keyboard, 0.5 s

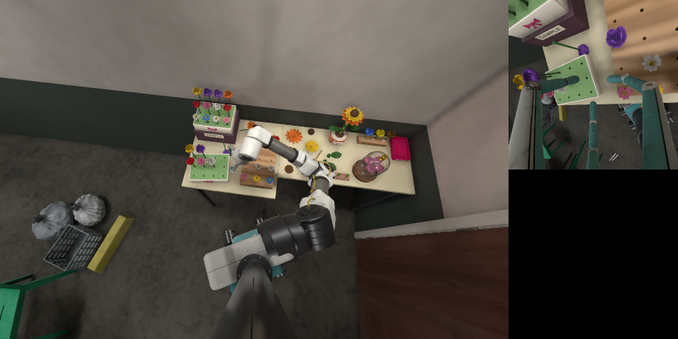R -104 982 426, -29 92 24, 57 37 -73, 64, tips 0 -39 200, 33 19 199, -33 19 200. Base. Camera 1177, 0 93 36, 100 0 0

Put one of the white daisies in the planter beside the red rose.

> d95 f22 w6 k10 e5 l7 x1
